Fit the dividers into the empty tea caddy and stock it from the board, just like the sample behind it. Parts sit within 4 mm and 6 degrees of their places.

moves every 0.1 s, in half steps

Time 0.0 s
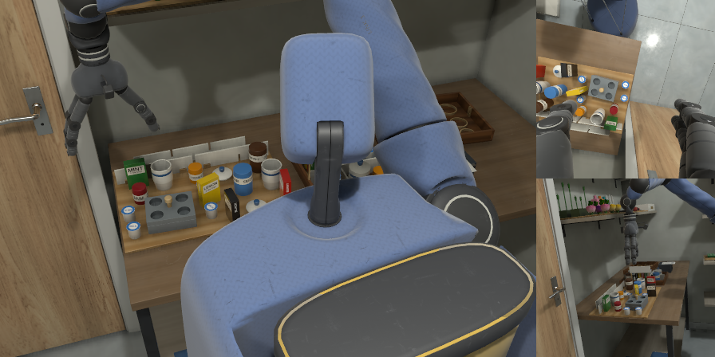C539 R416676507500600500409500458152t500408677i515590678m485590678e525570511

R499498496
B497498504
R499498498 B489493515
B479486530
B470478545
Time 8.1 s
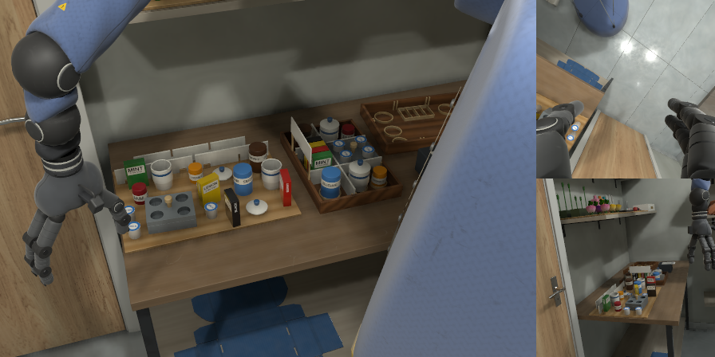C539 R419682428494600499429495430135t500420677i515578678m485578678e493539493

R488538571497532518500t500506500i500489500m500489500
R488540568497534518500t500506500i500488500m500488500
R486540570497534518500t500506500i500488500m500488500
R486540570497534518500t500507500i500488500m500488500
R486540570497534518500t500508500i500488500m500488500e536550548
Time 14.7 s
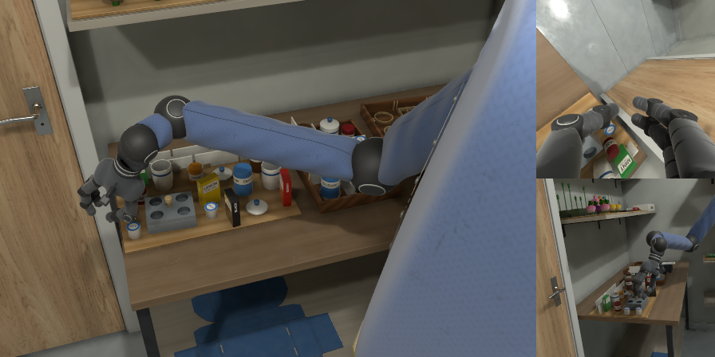C539 R405720494451585520419447526020t500478676i515521678m485521678e557683485

Re496504495
Re497518474
Re497532448
Re499536434
Re499534434
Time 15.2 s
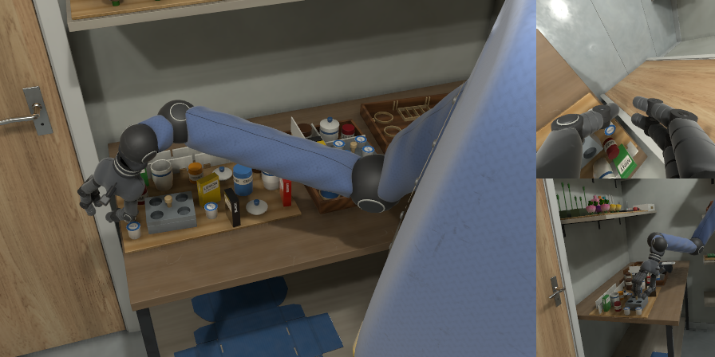C539 R405720494451585520419447526020t500478676i515521678m485521678e556689475

Re500528439
R500498497e499526444
Re500522449
Re501518453
Re502514458
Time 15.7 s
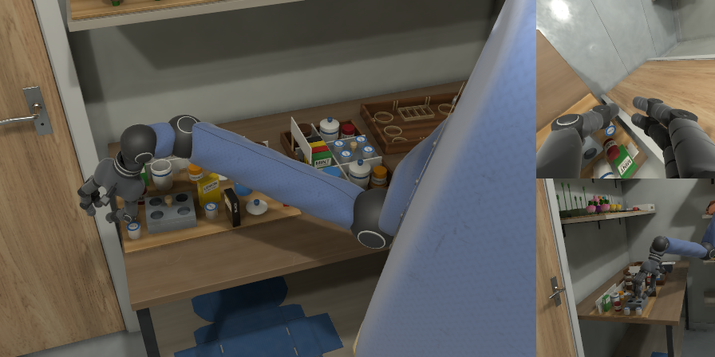C539 R405720494451585519419448526020t500478676i515521678m485521678e556696457

Re501512466
hold
hold
hold
hold
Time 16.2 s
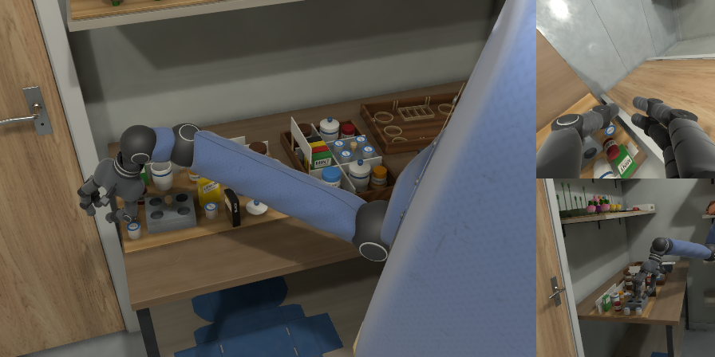C539 R405720494451585520419447526020t500478676i515521678m485521678e556698452

hold
R502482503
R508468514502502499500
R514466530500504497500
R520474548496510495500t500503500i500497500m500497500
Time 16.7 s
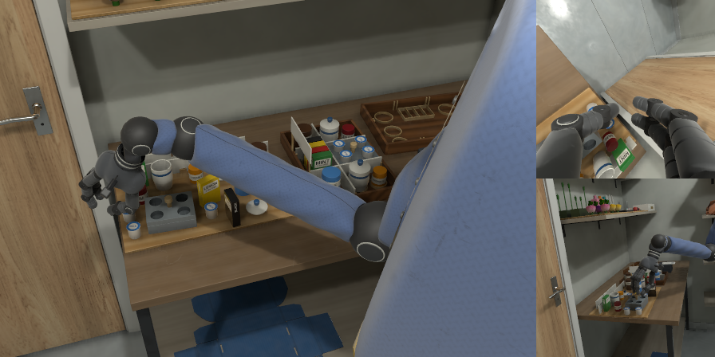C539 R406716498452585521419448527020t500478676i515521678m485521678e555698451

R527486566491518492500t500505498i500496499m500496499
R531496578488524489500t500503500i500498500m500498500
R535506589487528487500t500506498i500496499m500496499
R539508594486532486500t500513495i500490497m500490497
R540508599486534486500t500501500i500499500m500499500
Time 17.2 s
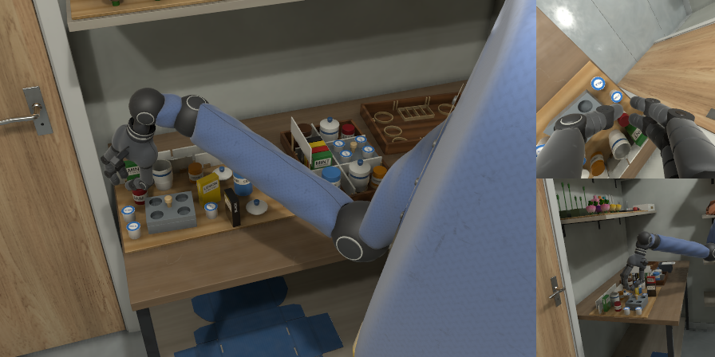C539 R415716519464591520423459549004t500487674i515514676m485514676e545695449

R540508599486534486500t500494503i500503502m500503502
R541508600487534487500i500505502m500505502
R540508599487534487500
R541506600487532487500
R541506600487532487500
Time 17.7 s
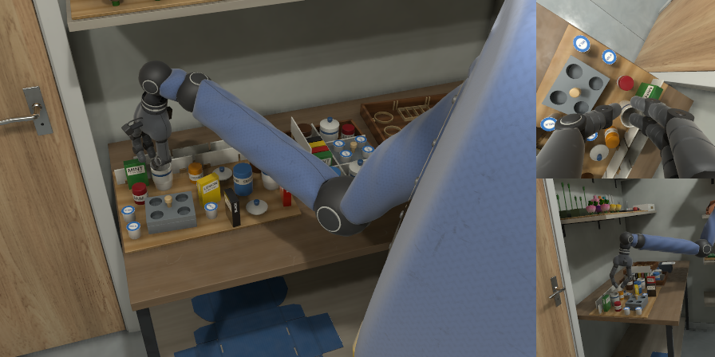C539 R424719543479596516436474572012t500482677i515517678m485517678e538687461

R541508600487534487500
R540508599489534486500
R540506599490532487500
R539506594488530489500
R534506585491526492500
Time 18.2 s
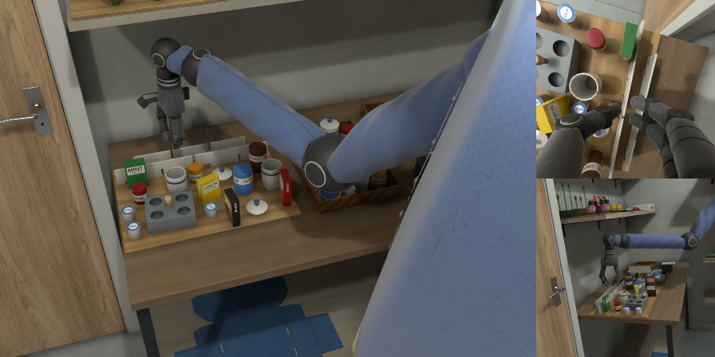C539 R436723572495600506460492591013t500482677i515517678m485517678e533674479

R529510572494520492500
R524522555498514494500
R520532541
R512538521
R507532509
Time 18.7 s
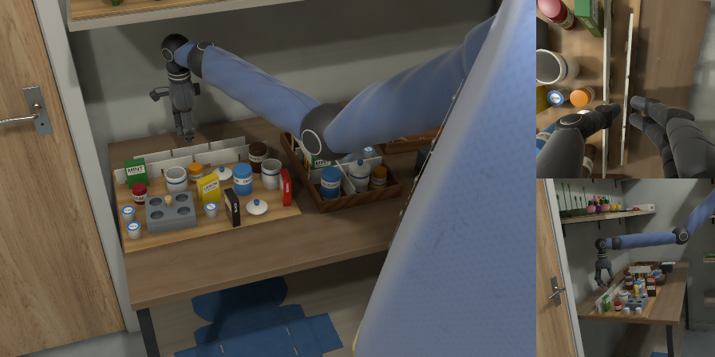C539 R441729586500600503470497595013t500482677i515517678m485517678e533665491

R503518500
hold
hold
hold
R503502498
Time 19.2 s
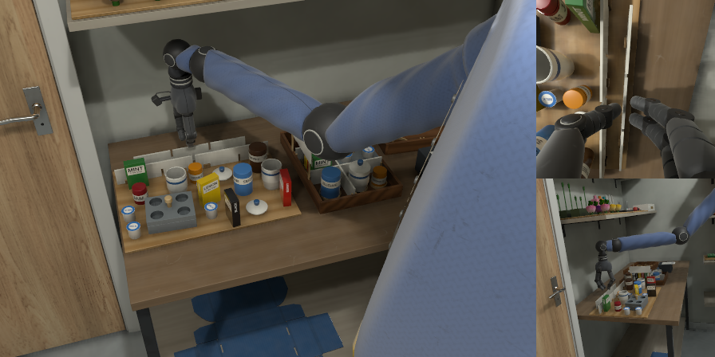C539 R442733587499600504470496595013t500482677i515517678m485517678e534665491

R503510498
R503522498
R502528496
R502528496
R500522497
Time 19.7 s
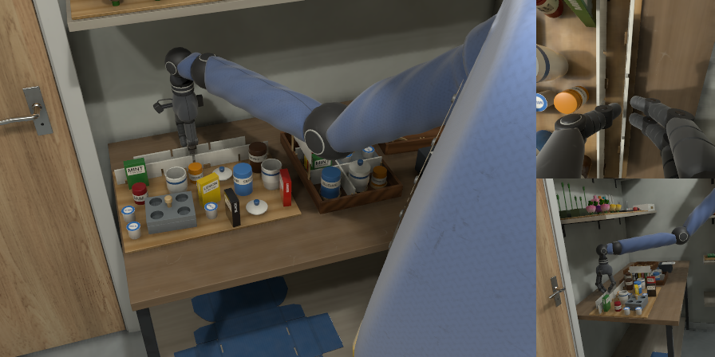C539 R442739587499600504470496595013t500482677i515517678m485517678e535665492

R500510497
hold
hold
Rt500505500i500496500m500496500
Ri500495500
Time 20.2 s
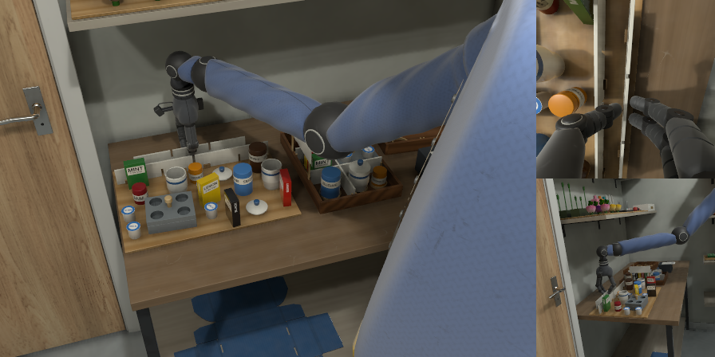C539 R442742587499600504470496595009t500484677i515515678m485515678e535665492

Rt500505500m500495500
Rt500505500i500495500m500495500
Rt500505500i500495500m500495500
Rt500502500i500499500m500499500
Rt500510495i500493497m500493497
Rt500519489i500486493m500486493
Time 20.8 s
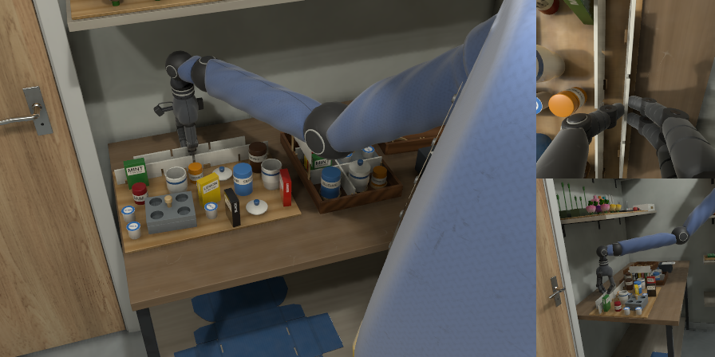C539 R442742587499600504470496595001t500488677i515512679m485512678e535665492

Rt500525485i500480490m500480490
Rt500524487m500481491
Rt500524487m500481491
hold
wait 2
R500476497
